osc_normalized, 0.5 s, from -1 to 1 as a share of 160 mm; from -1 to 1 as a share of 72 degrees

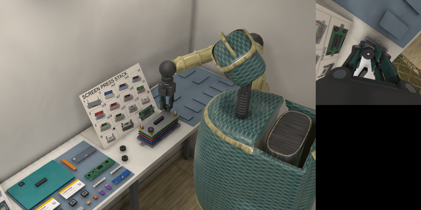R 552 -324 101, 0 0 -100, -99 -11 0, 27. Base. Camera -268 1083 1306, 43 -68 -59, -85 -53 1

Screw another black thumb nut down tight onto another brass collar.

[0.000, 0.000, 0.000, 0.000, 0.000, 0.000, 0.30, 0.000, 0.000, 0.000]
